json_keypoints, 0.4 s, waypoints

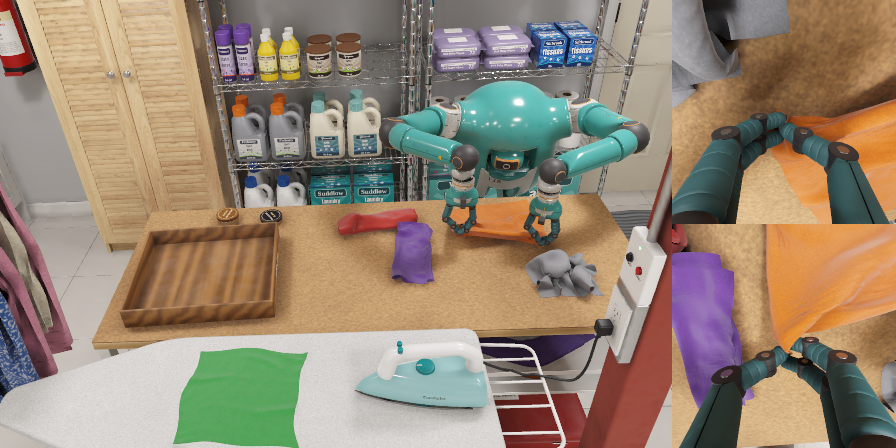R 583 -237 79, -1 -1 -100, 5 100 -1, 0, tips 0 -4 142, 12 8 146, -12 3 144. L 557 10 15, 0 0 -100, -43 -90 0, 0, tips 0 5 141, 12 -6 144, -12 -7 144. Base. Camera 1974 -479 1102, -81 -7 -58, -4 100 -5
{"right": {"points": [583.8, -235.7, 199.2, 582.3, -246.8, 79.3, 583.3, -226.8, 79.1], "thumb": [0.0, -4.2, 142.3], "index": [11.5, 8.3, 145.8], "middle": [-11.5, 2.7, 144.2]}, "left": {"points": [556.4, 9.3, 134.8, 552.2, 0.6, 14.7, 560.9, 18.6, 14.8], "thumb": [0.0, 4.6, 141.3], "index": [11.5, -6.0, 144.0], "middle": [-11.5, -7.1, 144.2]}, "base": [0.0, 0.0, 0.000]}

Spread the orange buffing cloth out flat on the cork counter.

{"right": {"points": [582.7, -237.1, 202.4, 581.2, -248.2, 82.5, 582.2, -228.1, 82.3], "thumb": [0.0, 9.9, 133.9], "index": [11.5, -8.7, 137.8], "middle": [-11.5, -9.1, 137.9]}, "left": {"points": [555.9, 9.3, 148.4, 551.4, 0.6, 28.4, 560.1, 18.7, 28.4], "thumb": [0.0, -9.4, 134.3], "index": [11.5, 5.4, 138.9], "middle": [-11.5, 5.9, 139.2]}, "base": [0.1, -0.1, 0.000]}
